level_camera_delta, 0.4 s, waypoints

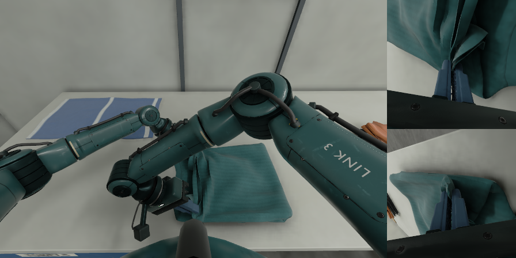R -2 467 196, 68 73 0, -73 68 0, 4. L -1 466 404, 67 75 0, -75 67 2, 4. Base. Head 0 42. Camera 1335, 0 67 74, 100 0 0

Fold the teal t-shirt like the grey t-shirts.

R489509501500499490497 L491509501499500490498 B500500500 E500499
